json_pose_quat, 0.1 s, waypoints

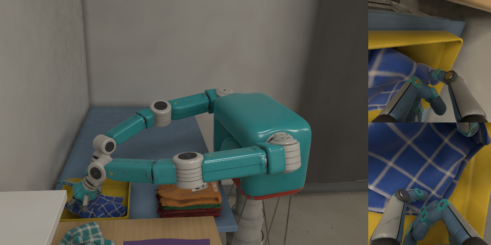R 682 -24 17, 34 31 -89, 73 -68 4, 32, tips 0 -13 120, -17 0 77, 0 33 125, 12 0 97. L 726 80 59, 49 -29 -82, 68 71 16, 1, tips 0 6 121, -17 0 79, 0 -9 123, -98 0 106. Base. Camera 607 1088 786, -24 -89 -38, -97 24 4
{"right": {"position": [0.682, -0.024, 0.017], "rotation": [0.076, -0.889, -0.391, -0.226], "gripper": 0.032, "thumb": [0.000, -0.013, 0.120], "index": [-0.017, 0.000, 0.077], "middle": [0.000, 0.033, 0.125], "ring": [0.012, 0.000, 0.097]}, "left": {"position": [0.726, 0.080, 0.059], "rotation": [0.297, 0.378, 0.876, -0.036], "gripper": 0.001, "thumb": [0.000, 0.006, 0.121], "index": [-0.017, 0.000, 0.079], "middle": [0.000, -0.009, 0.123], "ring": [-0.098, 0.000, 0.106]}, "base": [0.000, 0.000, 0.000]}

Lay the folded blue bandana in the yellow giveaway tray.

{"right": {"position": [0.680, -0.023, 0.013], "rotation": [0.081, -0.889, -0.393, -0.221], "gripper": 0.028, "thumb": [0.000, -0.013, 0.121], "index": [-0.017, 0.000, 0.080], "middle": [0.000, 0.029, 0.125], "ring": [0.018, 0.000, 0.087]}, "left": {"position": [0.726, 0.080, 0.058], "rotation": [0.299, 0.383, 0.873, -0.037], "gripper": 0.000, "thumb": [0.000, 0.000, 0.118], "middle": [0.000, -0.001, 0.119]}, "base": [0.000, 0.000, -0.001]}
